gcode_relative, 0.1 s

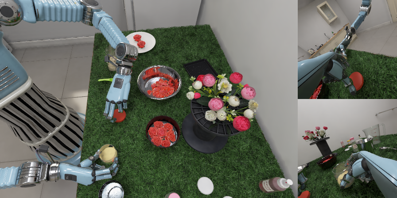R 554 86 34, -17 85 -50, 98 20 0, 58, tips 16 53 128, 26 129 127, 6 127 128, -10 65 58, -22 63 51. L 447 257 60, 0 0 -100, -40 92 0, 81, tips 16 -40 128, 26 -138 127, 7 -138 127, -10 -64 72, -20 -61 62. Camera 793 73 701, -35 41 -84, 77 63 -2

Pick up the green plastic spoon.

T1 G91 G1 X0.0 Y0.0 Z0.0 A0.0 B0.0 C0.0 S43.2
T2 G91 G1 X-1.3 Y1.5 Z3.9 A0.0 B0.0 C-2.0 S74.2
T2 M100 (thumb) -0.2 -5.8 0.8
T2 M100 (index) 0.0 5.8 0.0
T2 M100 (middle) 0.0 6.4 0.0
